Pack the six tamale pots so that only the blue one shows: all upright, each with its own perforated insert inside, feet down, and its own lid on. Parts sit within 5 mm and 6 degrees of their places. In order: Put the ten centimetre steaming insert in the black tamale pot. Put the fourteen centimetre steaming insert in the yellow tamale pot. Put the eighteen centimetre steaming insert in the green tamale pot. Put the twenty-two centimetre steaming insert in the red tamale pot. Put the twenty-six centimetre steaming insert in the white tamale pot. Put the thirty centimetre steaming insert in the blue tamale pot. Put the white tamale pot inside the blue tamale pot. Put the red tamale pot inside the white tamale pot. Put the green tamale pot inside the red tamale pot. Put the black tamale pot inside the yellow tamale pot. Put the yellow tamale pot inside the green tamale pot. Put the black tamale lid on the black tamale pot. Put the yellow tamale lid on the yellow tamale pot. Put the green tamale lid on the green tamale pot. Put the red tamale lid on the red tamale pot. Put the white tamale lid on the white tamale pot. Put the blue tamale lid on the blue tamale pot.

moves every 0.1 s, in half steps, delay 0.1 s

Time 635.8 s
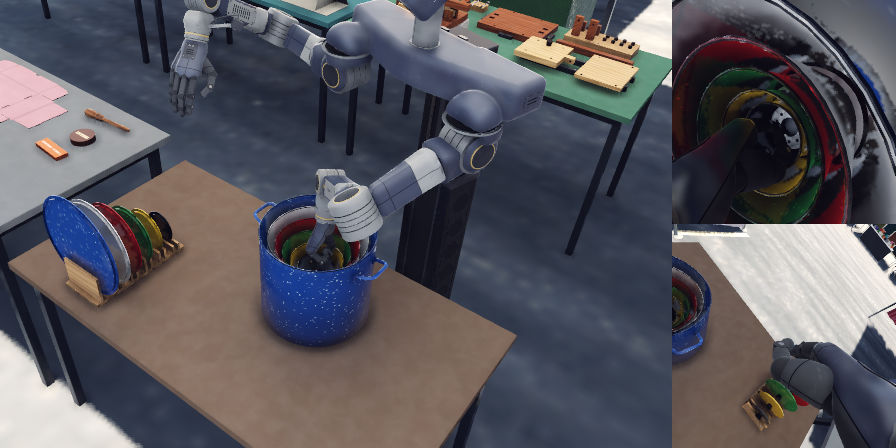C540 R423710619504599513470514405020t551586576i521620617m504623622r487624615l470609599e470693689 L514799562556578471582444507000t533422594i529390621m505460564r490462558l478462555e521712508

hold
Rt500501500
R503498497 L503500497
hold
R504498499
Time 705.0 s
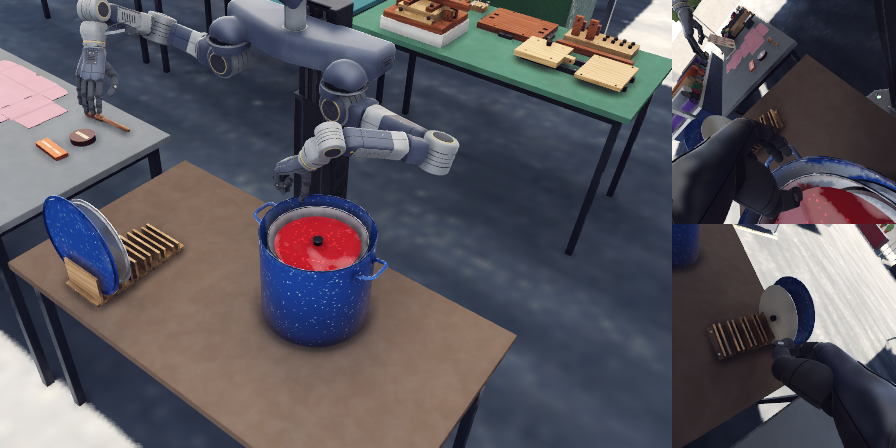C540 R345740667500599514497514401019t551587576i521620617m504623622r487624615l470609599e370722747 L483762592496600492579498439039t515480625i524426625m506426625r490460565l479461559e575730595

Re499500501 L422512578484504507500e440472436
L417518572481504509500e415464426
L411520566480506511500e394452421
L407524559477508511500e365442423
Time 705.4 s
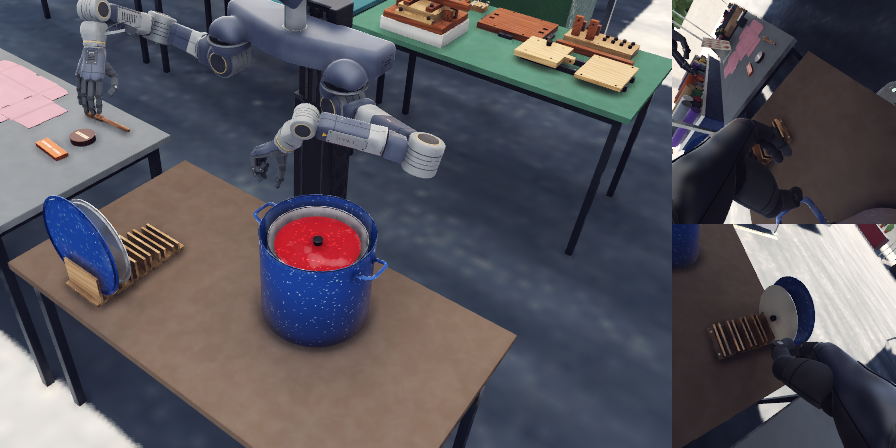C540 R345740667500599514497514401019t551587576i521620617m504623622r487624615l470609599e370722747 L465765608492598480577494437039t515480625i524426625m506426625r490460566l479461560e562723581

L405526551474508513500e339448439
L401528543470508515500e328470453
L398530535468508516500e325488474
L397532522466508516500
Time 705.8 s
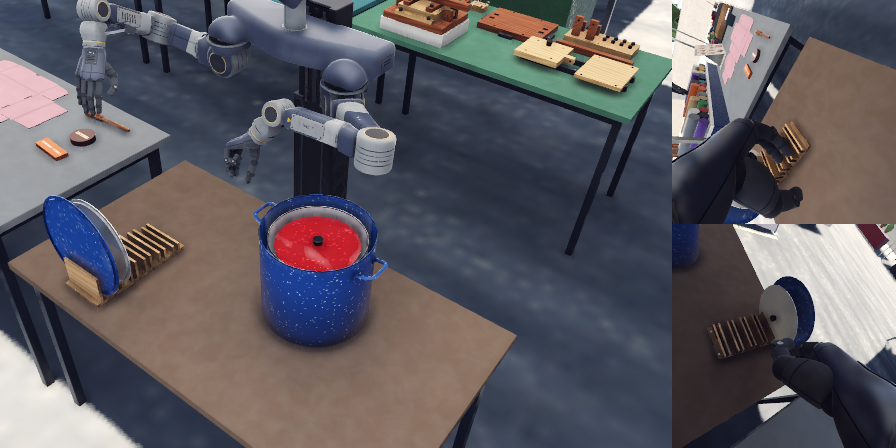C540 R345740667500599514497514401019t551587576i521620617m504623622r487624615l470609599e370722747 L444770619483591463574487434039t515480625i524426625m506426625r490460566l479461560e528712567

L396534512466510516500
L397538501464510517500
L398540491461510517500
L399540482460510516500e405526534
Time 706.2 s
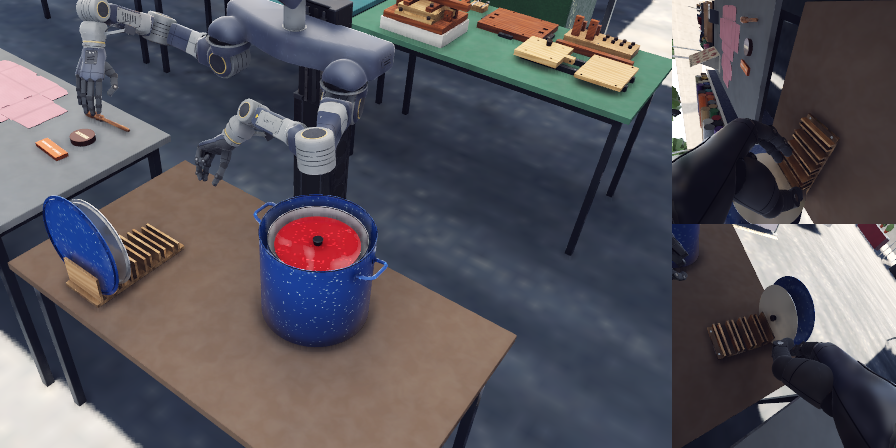C540 R345740667500599514497514401019t551587576i521620617m504623622r487624615l470609599e371722747 L421777621471577444572479434039t515480625i524426625m506426625r490460566l479461560e496715569

L400540475460510516500e420524534
L402540468461510517500e435526530
L406542461461512517500
L408544454460512516500
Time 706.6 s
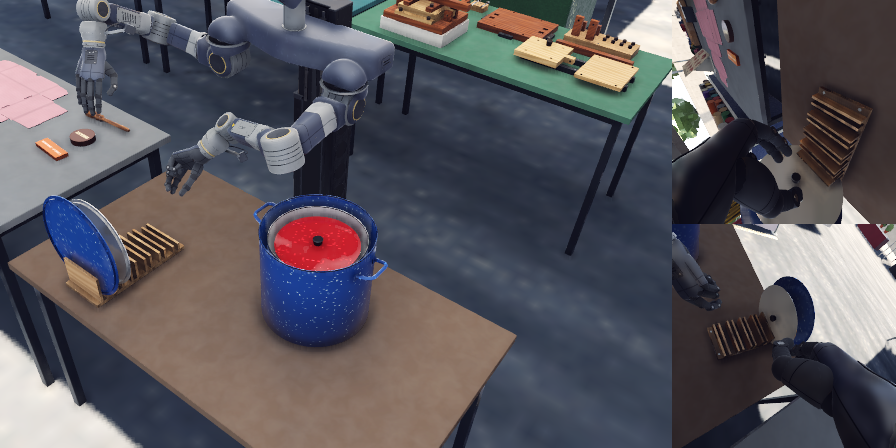C540 R345740667500599514497514401019t551587576i521620617m504623622r487624615l470609599e371722747 L399785616458555427570468436039t515480625i524426625m506426625r490460566l479461560e478720576

L410544450460510516500
L413544445460510516500e462544533
L416544442460510516500e462540536
L419544439461510514500
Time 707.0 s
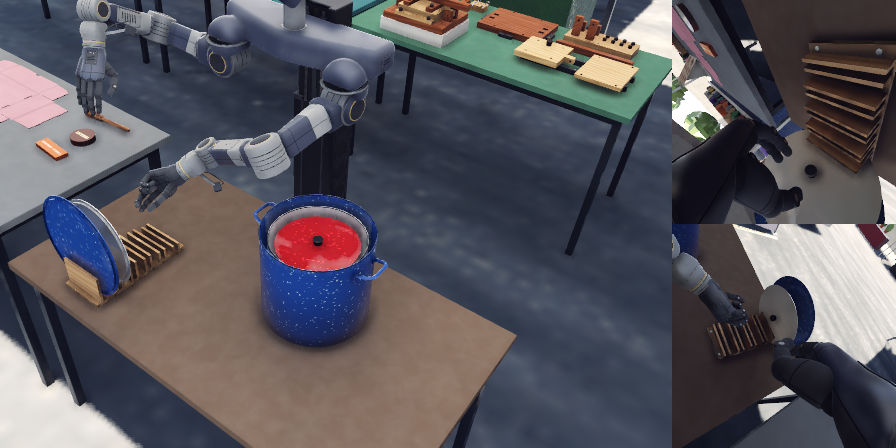C540 R345740667500599514497514401019t551587576i521620617m504623622r487624615l470609599e371722747 L378794606448527419569458441039t515480625i524426625m506426625r490460566l479461560e469729583

L426544441466510513500
L445540453474508510500
L466534466481506506500
L484518480487504504500
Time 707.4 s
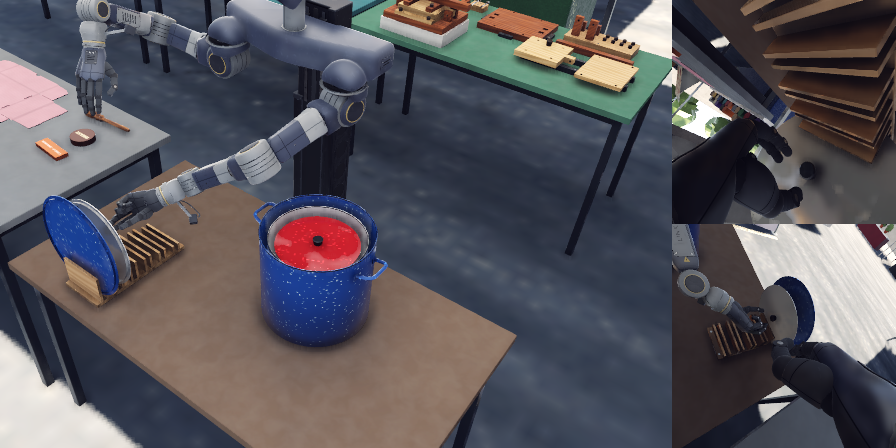C540 R345740667500599514497514401019t551587576i521620617m504623622r487624615l470609599e371722747 L362802595442503419570452448039t515480625i524426625m506426625r490460566l479461560e463739590

hold
hold
hold
hold
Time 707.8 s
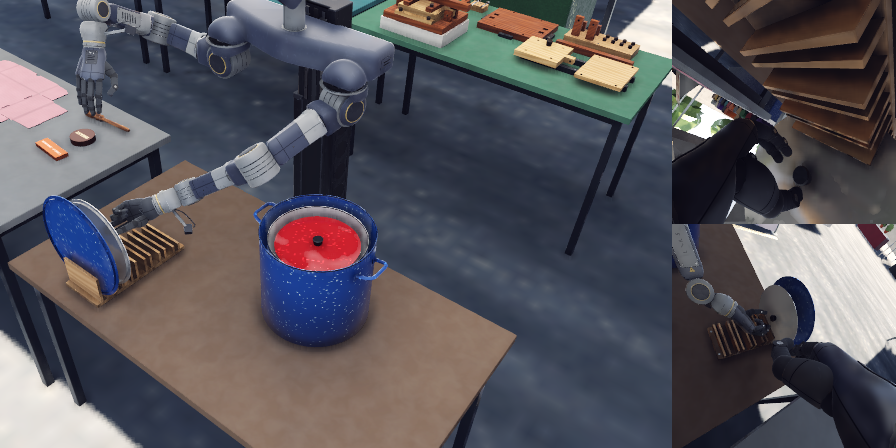C540 R345740667500599514497514401019t551587576i521620617m504623622r487624615l470609599e371722747 L360804592440498420570450449039t515480625i524426625m506426625r490460566l479461560e462742592

hold
hold
L504498499
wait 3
L496500490503500500500
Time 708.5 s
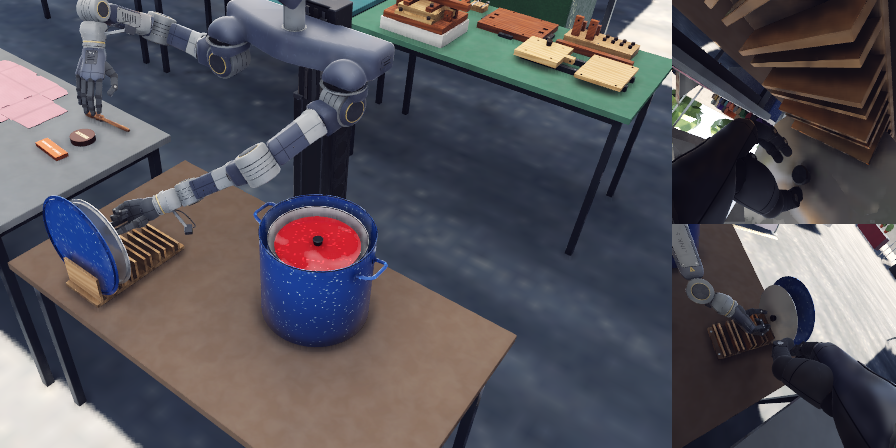C540 R345740667500599514497514401019t551587576i521620617m504623622r487624615l470609599e371722747 L360804592440498420570450449039t515480625i524426625m506426625r490460566l479461560e462742592

L489500480
R503498500 L488498478
L488498481e491496508
L488498481
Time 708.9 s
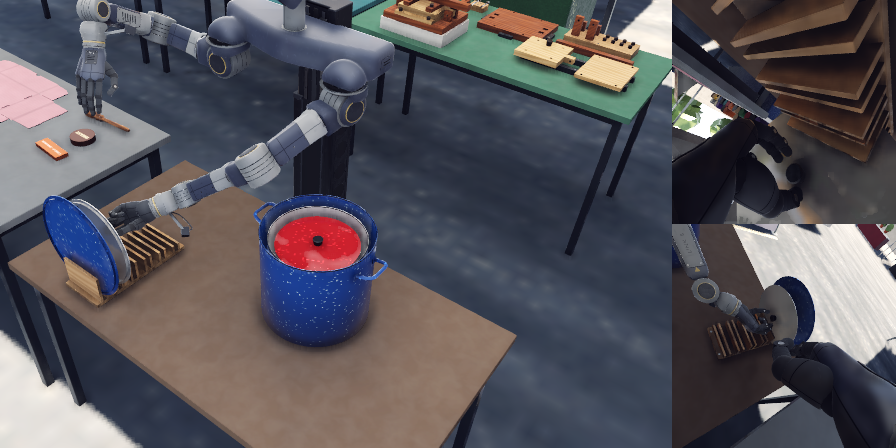C540 R345740667500599514497514401019t551587576i521620617m504623622r487624615l470609599e371722747 L358805589440499420570450449039t515480625i524426625m506426625r490460566l479461560e462743592

L489498483
L495498491
hold
hold
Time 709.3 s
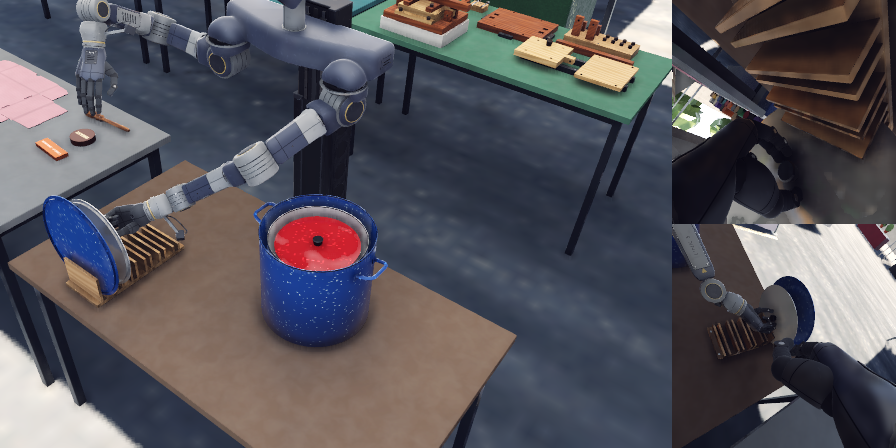C540 R345740667500599514497514401019t551587576i521620617m504623622r487624615l470609599e371722747 L355805585440499420570450449039t515480625i524426625m506426625r490460566l479461560e461742593

hold
L503498500
Lt500495500i500504500m500504500
Lt500494500i500505500m500505500
Lt500494500i500505500m500505500
Lt500494500i500505500m500505500
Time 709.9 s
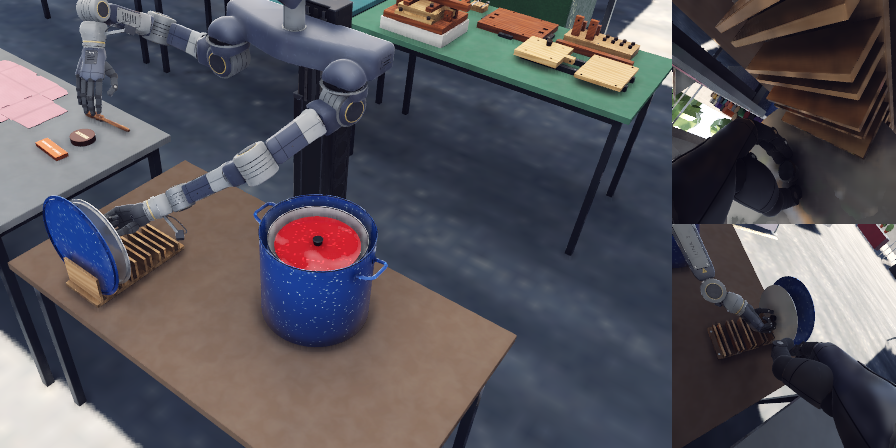C540 R345740667500599514497514401019t551587576i521620617m504623622r487624615l470609599e371722747 L355805585440499420570450449032t515477625i524430625m506430625r490460566l479461560e461742593

Lt500495500i500505500m500505500
Lt500495500i500505500m500505500
Lt500497500i500505500m500501500
Lt500496498i499502499m500502499
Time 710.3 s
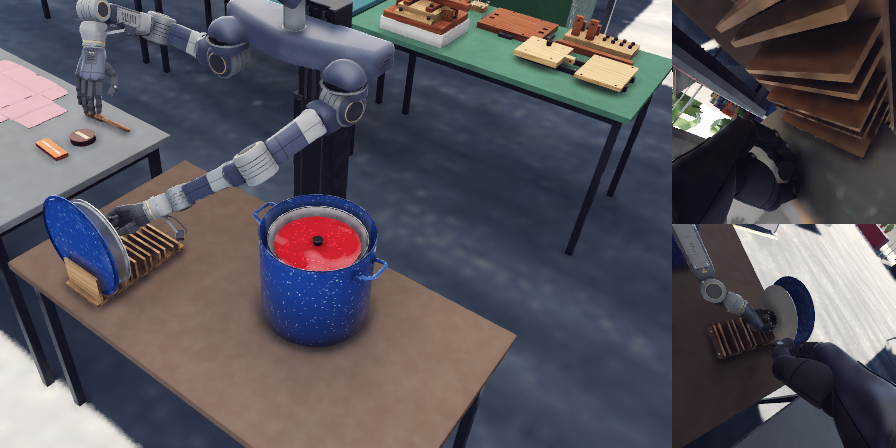C540 R345740667500599514497514401019t551587576i521620617m504623622r487624615l470609599e371722747 L355805585440499420570450449022t515472625i524435626m506435626r490460566l479461560e461742593

Lt500489497i499504499m500505498r500500498l500500498
Lt501483495i499506498m499508497r500500497l501500497
Lt501487497m500506498
L501494501m500506498r500500497l501499497
L501486501r500500497
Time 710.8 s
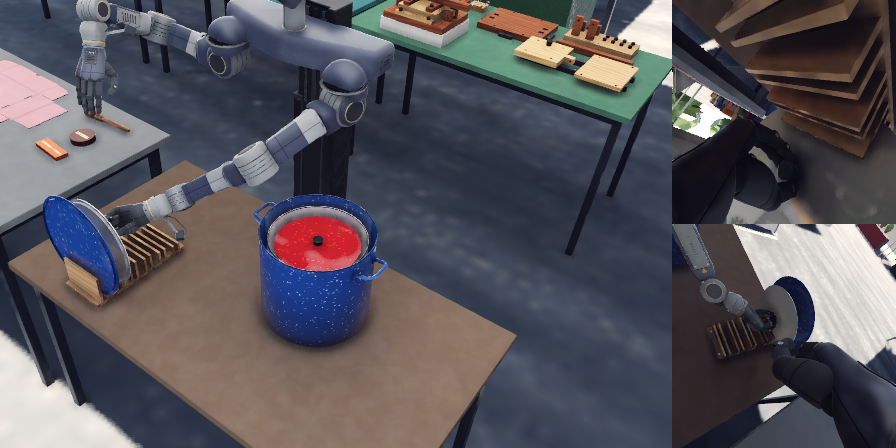C540 R345740667500599514497514401019t551587576i521620617m504623622r487624615l470609599e371722747 L355805585440499420570450449019t515470624i524436625m506435625r490460563l479461557e461742593

L501470501l500500498
L503456500500498500500t500487496i498507498m499508497r500500497l500500498
L503452500t500485496i498508498l500500498
L503452500t500483494i498509497m499509496r500499497l500499498
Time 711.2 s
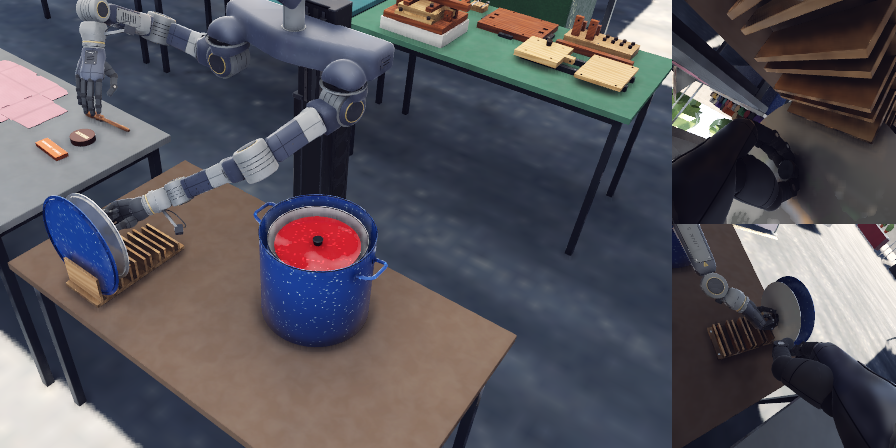C540 R345740667501599514497514401019t551587576i521620617m504623622r487624615l470609599e371722747 L355798585441499420570450449019t516469624i524435625m506435625r491460560l479460554e462739591

L503452500l500499498
L503456500t500484495m500509497e502466493
L503472500i499510497r499499499l500499499e500476497
hold
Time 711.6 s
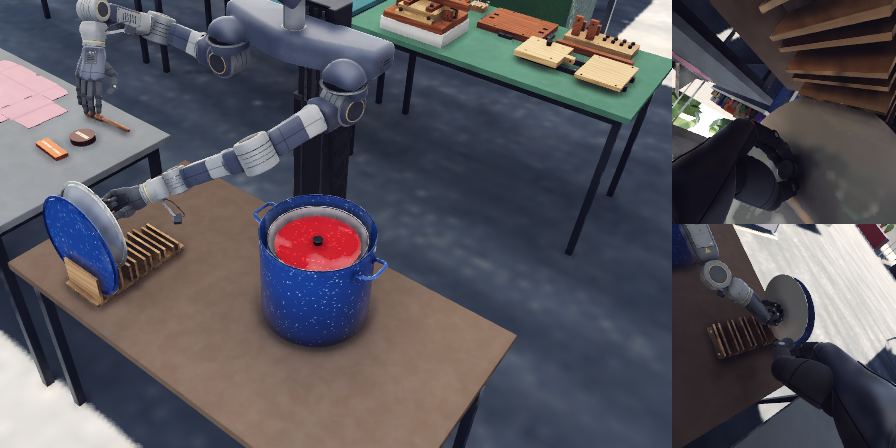C540 R345740667501599514497514401019t551587576i521620617m504623622r487624615l470609599e371722747 L355789585441499420570450449018t516469624i524435625m506436625r491459557l479459552e462732589

hold
L503496500t499484495r500499499l500499499
hold
hold
hold
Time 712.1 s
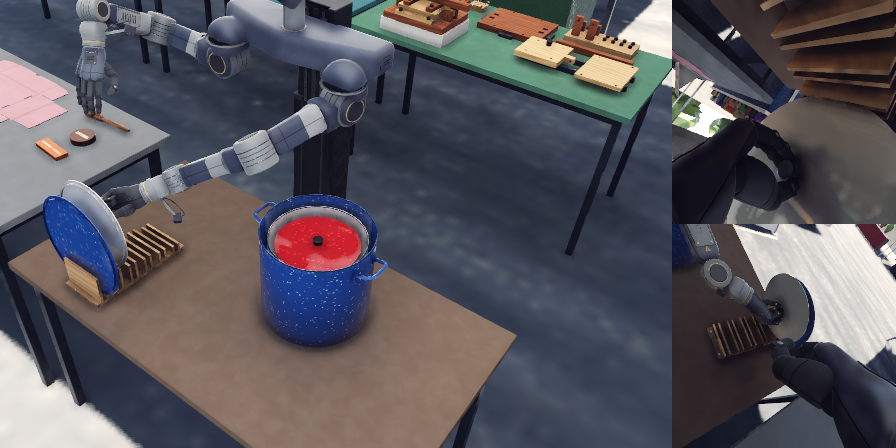C540 R345740667501599514497514401019t551587576i521620617m504623622r487624615l470609599e371722747 L355789585441499419570450449018t516469624i525436625m506436625r490458556l478458551e462731589

L503496503
hold
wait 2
Le501512499
L504498502e510526493
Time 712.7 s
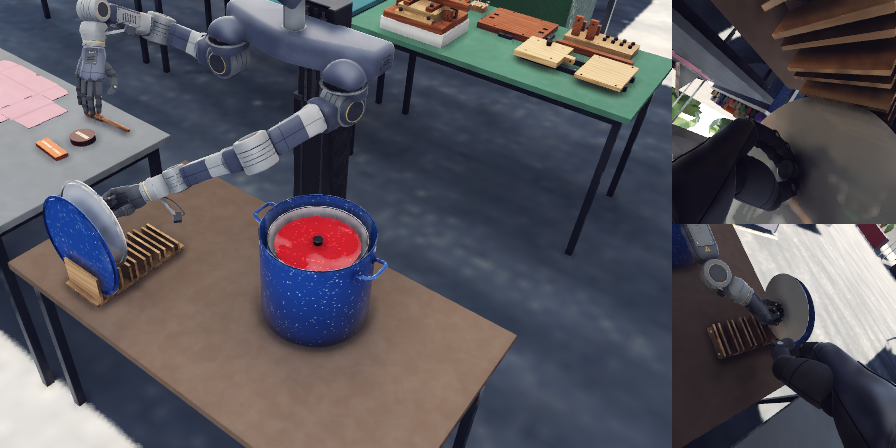C540 R345740667500599514497514401019t551587576i521620617m504623622r487624615l470609599e371722747 L355789586441499419570450449018t516469624i525436625m506436625r490458556l478458551e462731589

Le520538489
Le520542492
L504496499e517540495
L503478500e514514492
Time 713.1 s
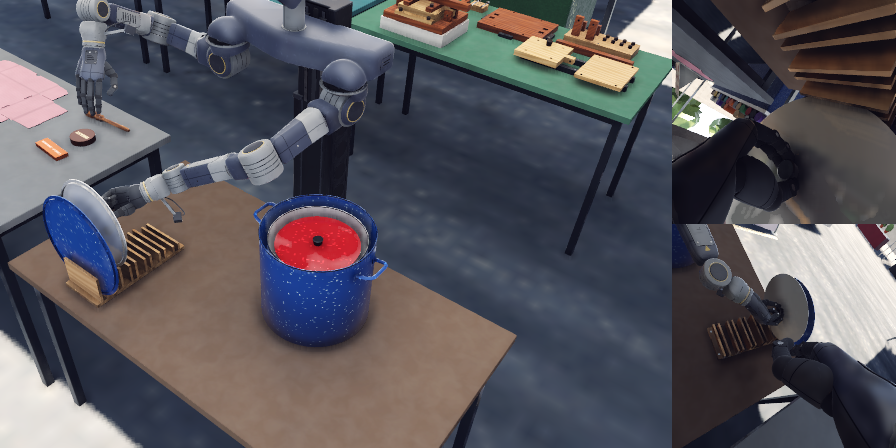C540 R345740667500599514497514401019t551587576i521620617m504623622r487624615l470609599e371722747 L355789586441499419570450449018t516469624i525436625m506436625r490458556l478458551e466738587

L506454500e507480488
L520432498509498497500e515448475
L540426496520494492500e529428464
L565426488533490488500e547416456
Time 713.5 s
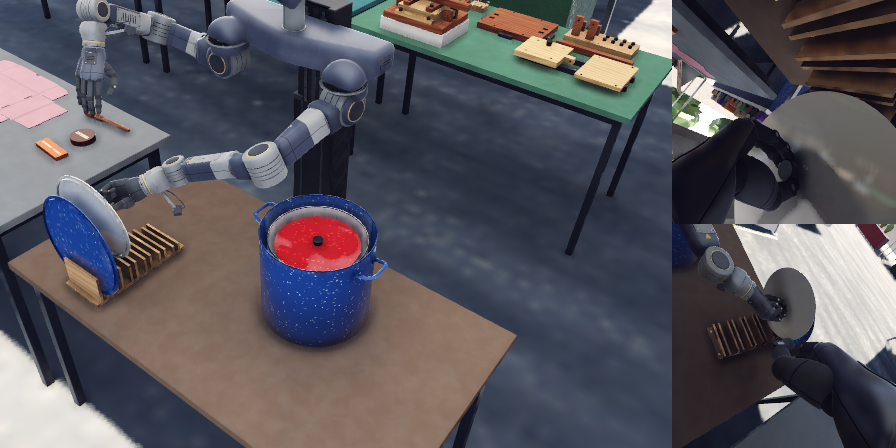C540 R345740667501599514497514401019t551587576i521620617m504623622r487624615l470609599e371722747 L356781585441502419570451448018t516469624i525436625m506435626r490458556l478458551e469735583

Re496500498 L587432487543488484500e562410455
L598440485546488482500e575410460
L602448484547488480500e585416467
L604456482547486480500e590436473
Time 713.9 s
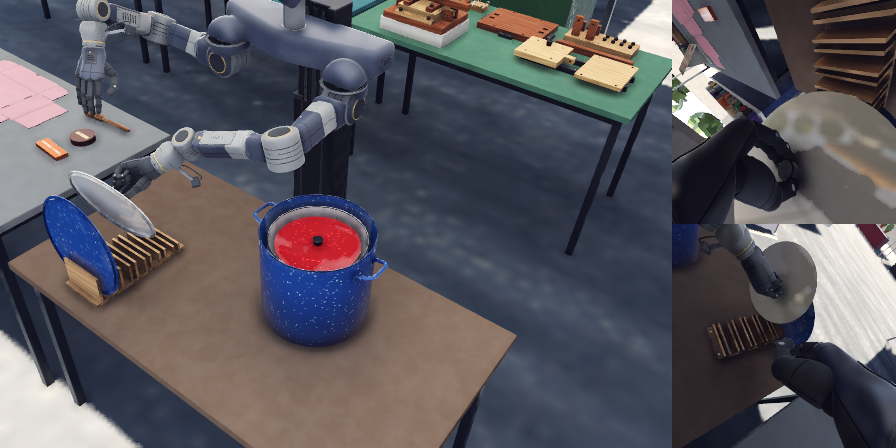C540 R345740667500599514497514401019t551587576i521620617m504623622r487624615l470609599e371722747 L373768583449531420569459440018t516469624i525436625m506435626r490458556l478458551e482716574

L604458482546486482500
L605464484544488483500
L607466482543488484500
L608468481543488484500
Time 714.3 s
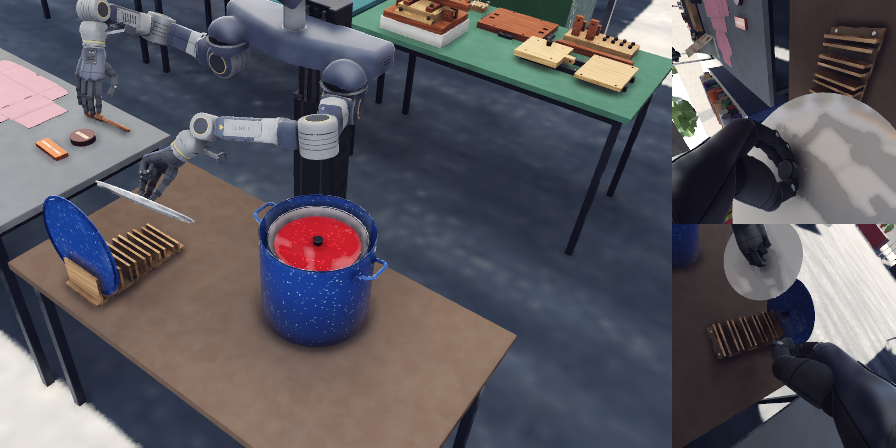C540 R345740667501599514497514401019t551587576i521620617m504623622r487624615l470609599e370723747 L396761579462563432570471435018t516469624i525436625m506435626r490458556l478458551e503704569

L607470480540488484500e596506498
L605474481539490486500e592528499
L607476482536490486500e585548500
L610480480536490486500e582540508
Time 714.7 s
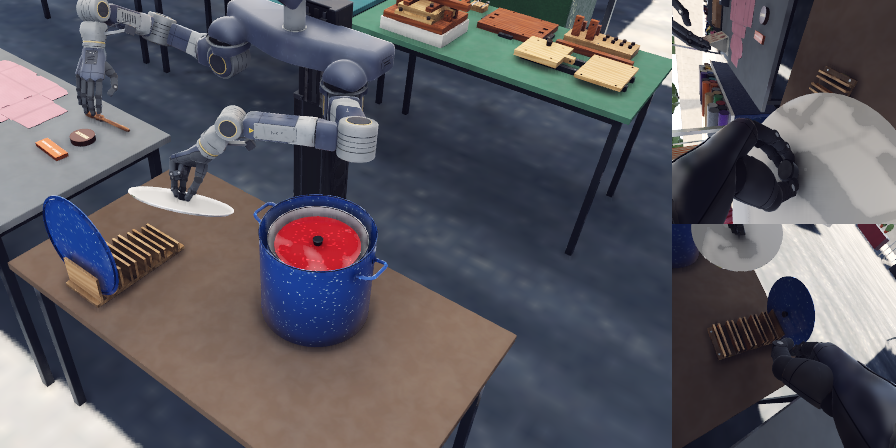C540 R345740667501599514497514401019t551587576i521620617m504623622r487624615l470609599e370723747 L419755576475584451572483433018t515469624i525436625m506435626r490458556l478458551e525706568

L611482478534490487500e579528517
L610484480530490488500e578524522
L610488480527492488500e574520527
L610490480526492490500e570518531
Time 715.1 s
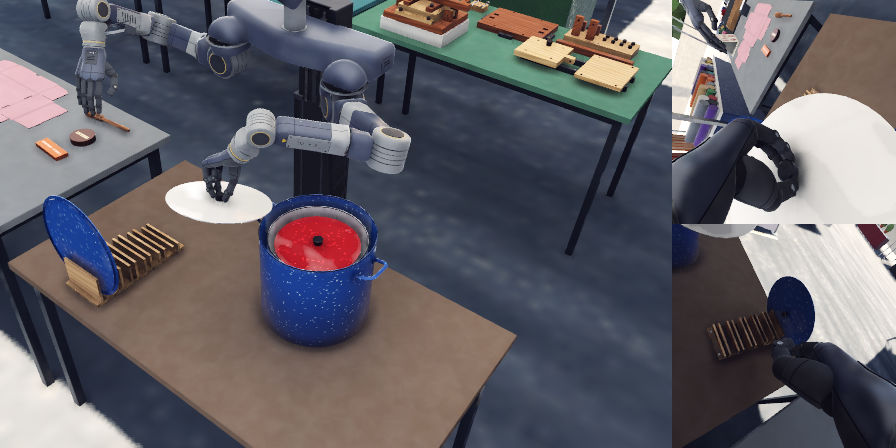C540 R345740667501599514497514401019t551587576i521620617m504623622r487624615l470609599e370723747 L443752572486595472576492435018t515469624i525436625m506435626r490458556l478458551e544714571

L610492480526492490500e564514533
L611496481522494491500e562514537
L611498481520494492500t500485495m500510495r500499500e558520539
L610504482517494492500e555518541
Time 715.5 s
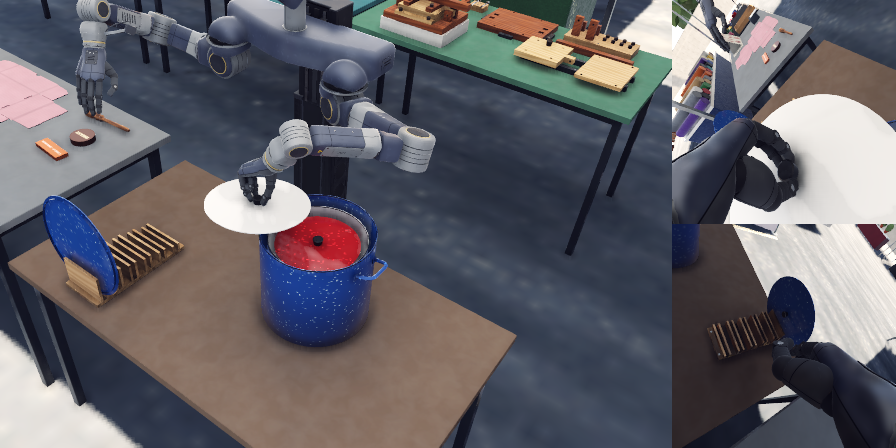C540 R345740667500599514497514401019t551587576i521620617m504623622r487624615l470609599e370723747 L467751568494599488578497437018t515469624i524436625m506435626r490458556l478458551e559717579

L610510482513496493500e552516544
L607520482511498495500e549506547
L601528485509498497500e541504544
L578540490t502483495i498507498m500508497e533518535
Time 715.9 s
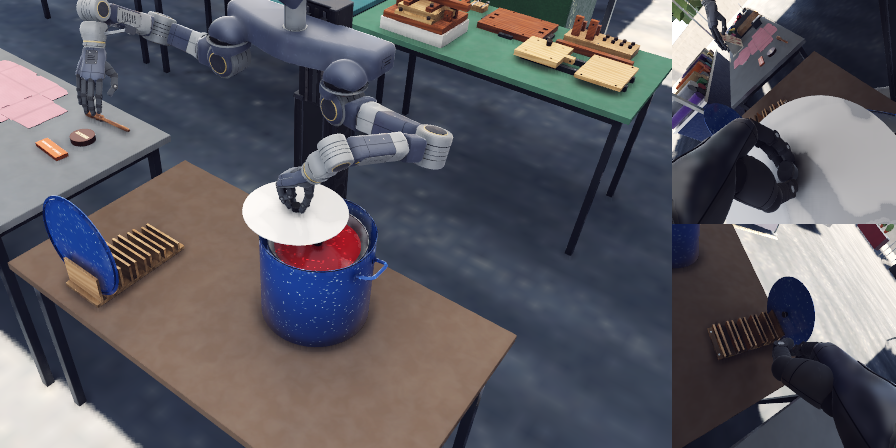C540 R345740667500599514497514401019t551587576i521620617m504623622r487624615l470609599e370723747 L491754565498600498580501440018t514470624i524437625m506436625r490457556l478458551e571721589

L550552495501498499500e519526523
L523554498
L506546500
L501528501
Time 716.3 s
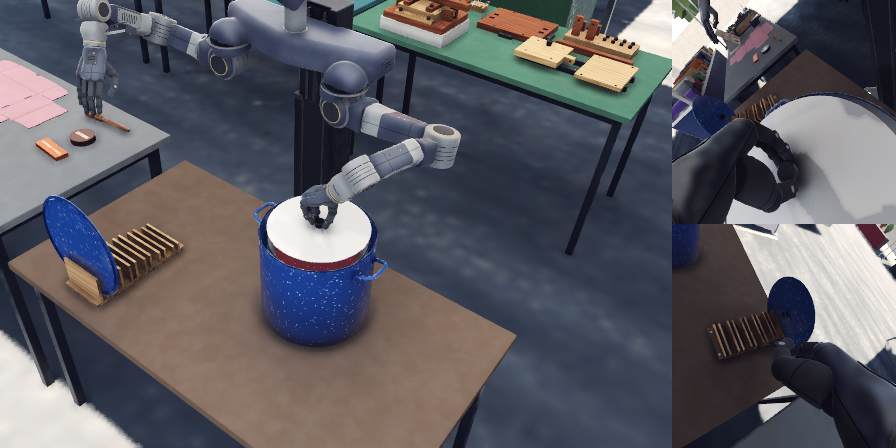C540 R345740667500599514497514401019t551587576i521620617m504623622r487624615l470609599e370723747 L503765563499600501580501441019t514470624i524437625m507436625r490457556l478458551e576726596

hold
hold
hold
hold
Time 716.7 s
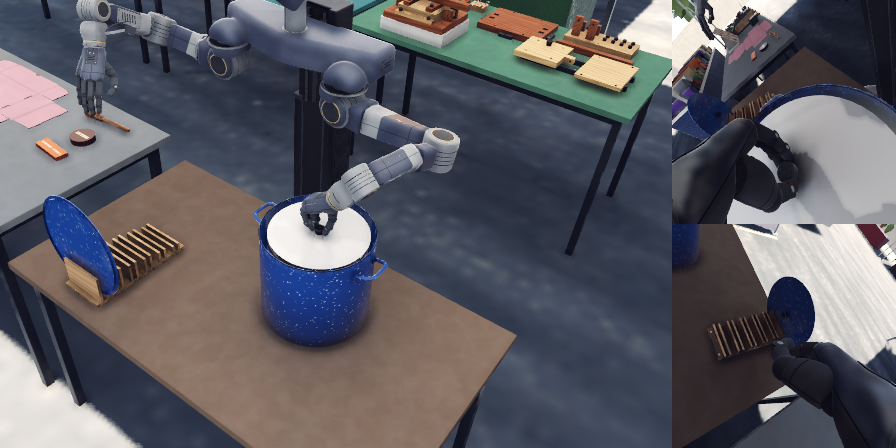C540 R345740667500599514497514401019t551587576i521620617m504623622r487624615l470609599e370723747 L503769563499600500580501440019t514470624i524437625m507436625r490457556l478458551e576728596

hold
L499498501t503483495
hold
hold
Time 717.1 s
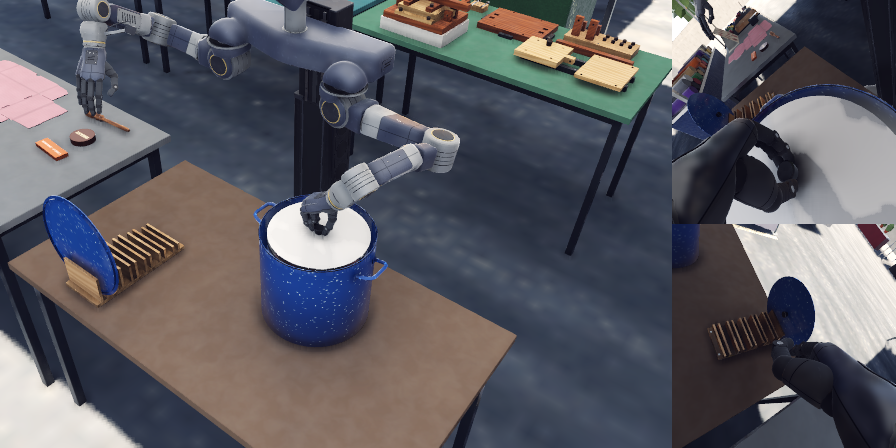C540 R345740666500599514497514401019t551587576i521620617m504623622r487624615l470609599e370723747 L503769563499600500580501440019t514470624i524437625m507436625r490457556l478458551e576728596

hold
L500502503500500497500
L498508504
L498510504
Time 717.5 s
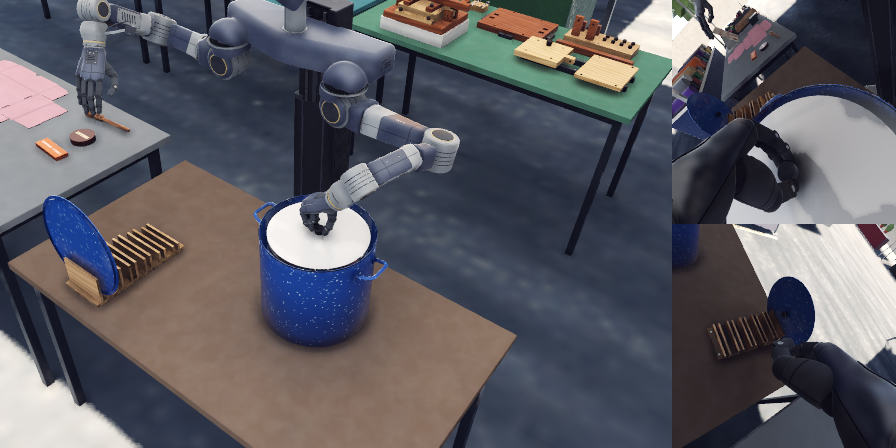C540 R345740667500599514497514401019t551587576i521620617m504623622r487624615l470609599e370723747 L502769563500600501580500441019t515470624i524437625m507436625r490457556l478458551e576728596

L500510503
L501508501
L501508501
L501504501499500499500
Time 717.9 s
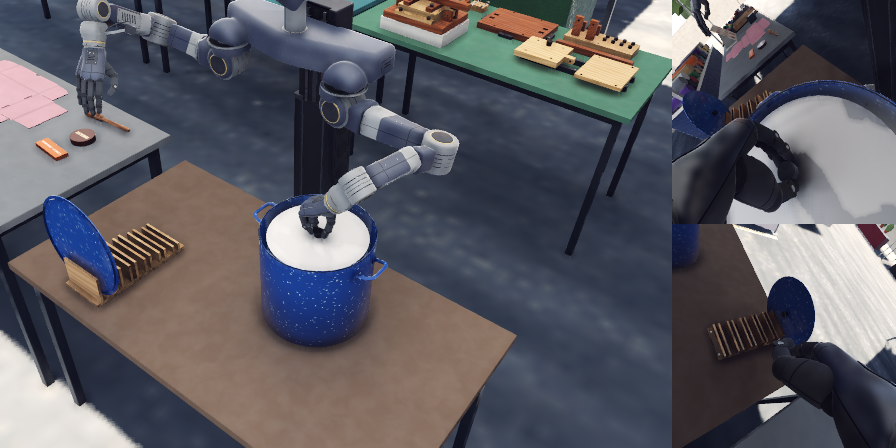C540 R345740667500599514497514401019t551587576i521620617m504623622r487624615l470609599e370723747 L502772563500600501580500440019t515470624i524437625m507436625r490457556l478458551e576730596

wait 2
Lt502487496i499506498m499507497
Lt501496499i500502499m500502499
L501498501t500501500i500499500m500499500
L501496501t500502500i500498500m501498500
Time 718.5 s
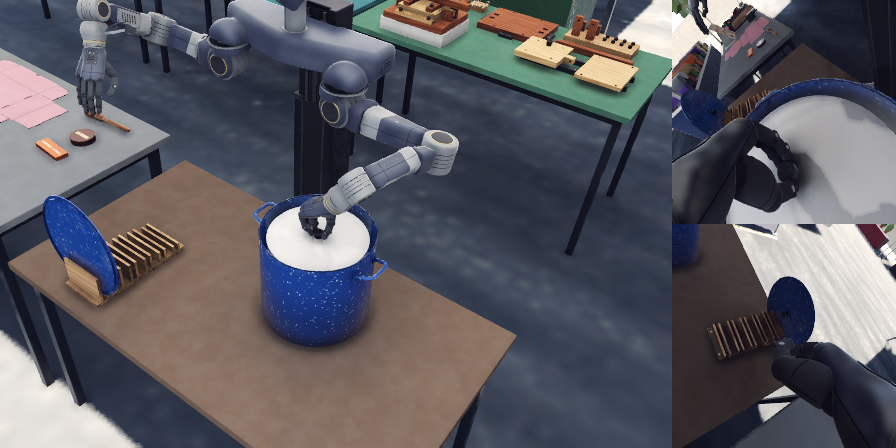C540 R345740667500599514497514401019t551587576i521620617m504623622r487624615l470609599e370723747 L502772563501600500580499440019t515470624i524437625m506436625r490457556l478458551e576730596

Lt500503500i500497500m500497500
L501492501t500504500i500496500m500496500
L500474503t500508500i500492500m500492500r500501502l500502503
L494458508t500506500m500494500r500502506l500501503e499474496
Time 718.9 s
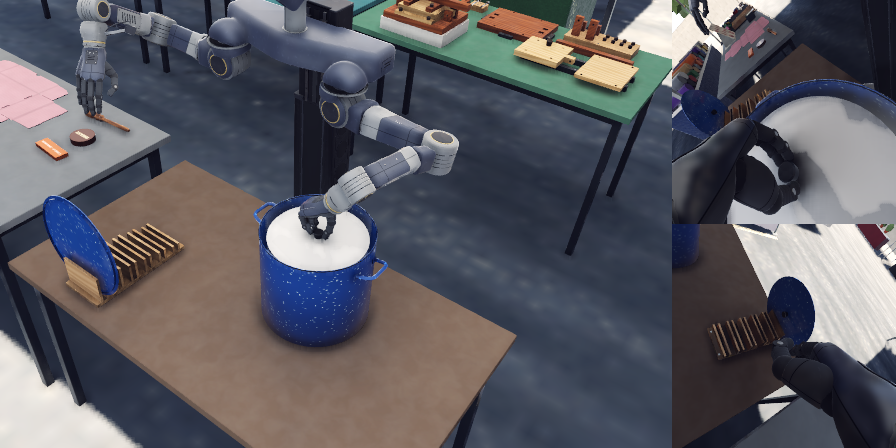C540 R345740667500599514497514401019t551587576i521620617m504623622r487624615l470609599e370723747 L502771563501600500580499440026t515474624i524433625m507432625r490457556l478458551e576730595

L477456519r500501504l501502506e493472490
L456462533l500501503e488482484
L433474546497502503500r500500502l501502503e484486480
L417486555494502503500l501501503e478488474
